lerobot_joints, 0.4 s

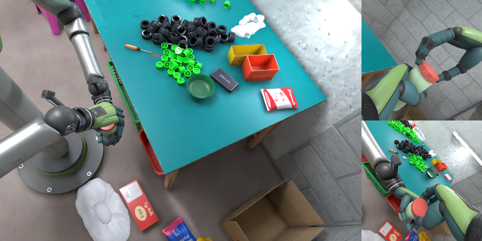R joints 86 21 -104 99 79 -39 7, 474 82 183, 0 0 -100, 26 97 0, 45, tips 13 18 124, 20 78 125, 5 77 126, -12 71 122, -28 73 109. L joints 1 29 -36 99 6 7 104, 488 40 124, 26 -96 -6, -97 -26 -4, 2, tips 17 -33 122, 20 -56 123, 5 -44 122, -12 -50 120, -28 -66 109. Camera 782 -126 953, -12 41 -91, 86 49 10
{"right_j1.pos": 85.8, "right_j2.pos": 21.1, "right_j3.pos": -103.5, "right_j4.pos": 99.2, "right_j5.pos": 79.3, "right_j6.pos": -39.0, "right_j7.pos": 6.9, "right_grip.pos": 47, "right_thumb_x.pos": 12.8, "right_thumb_y.pos": 17.6, "right_thumb_z.pos": 124.0, "right_index_x.pos": 19.7, "right_index_y.pos": 78.1, "right_index_z.pos": 125.3, "right_middle_x.pos": 4.5, "right_middle_y.pos": 77.4, "right_middle_z.pos": 125.9, "right_ring_x.pos": -12.4, "right_ring_y.pos": 70.5, "right_ring_z.pos": 121.8, "right_little_x.pos": -27.8, "right_little_y.pos": 72.6, "right_little_z.pos": 109.4, "left_j1.pos": 0.6, "left_j2.pos": 29.2, "left_j3.pos": -35.8, "left_j4.pos": 99.1, "left_j5.pos": 6.2, "left_j6.pos": 6.8, "left_j7.pos": 103.6, "left_grip.pos": 2, "left_thumb_x.pos": 16.6, "left_thumb_y.pos": -32.6, "left_thumb_z.pos": 121.5, "left_index_x.pos": 20.2, "left_index_y.pos": -56.1, "left_index_z.pos": 122.6, "left_middle_x.pos": 4.7, "left_middle_y.pos": -43.6, "left_middle_z.pos": 121.7, "left_ring_x.pos": -12.1, "left_ring_y.pos": -49.8, "left_ring_z.pos": 120.0, "left_little_x.pos": -27.8, "left_little_y.pos": -65.6, "left_little_z.pos": 109.3}

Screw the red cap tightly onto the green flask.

{"right_j1.pos": 82.4, "right_j2.pos": 19.2, "right_j3.pos": -100.9, "right_j4.pos": 107.0, "right_j5.pos": 47.1, "right_j6.pos": -56.4, "right_j7.pos": 59.0, "right_grip.pos": 31, "right_thumb_x.pos": 20.0, "right_thumb_y.pos": 56.5, "right_thumb_z.pos": 111.0, "right_index_x.pos": 19.2, "right_index_y.pos": 53.1, "right_index_z.pos": 119.4, "right_middle_x.pos": 5.3, "right_middle_y.pos": 61.8, "right_middle_z.pos": 121.8, "right_ring_x.pos": -12.5, "right_ring_y.pos": 70.5, "right_ring_z.pos": 121.9, "right_little_x.pos": -27.7, "right_little_y.pos": 72.4, "right_little_z.pos": 109.4, "left_j1.pos": -3.1, "left_j2.pos": 24.4, "left_j3.pos": -31.0, "left_j4.pos": 100.4, "left_j5.pos": 4.5, "left_j6.pos": 3.5, "left_j7.pos": 100.4, "left_grip.pos": 0, "left_thumb_x.pos": 19.8, "left_thumb_y.pos": -66.2, "left_thumb_z.pos": 107.4, "left_index_x.pos": 19.7, "left_index_y.pos": -42.7, "left_index_z.pos": 117.0, "left_middle_x.pos": 4.9, "left_middle_y.pos": -40.4, "left_middle_z.pos": 120.3, "left_ring_x.pos": -12.1, "left_ring_y.pos": -48.8, "left_ring_z.pos": 119.1, "left_little_x.pos": -27.2, "left_little_y.pos": -63.6, "left_little_z.pos": 109.2}
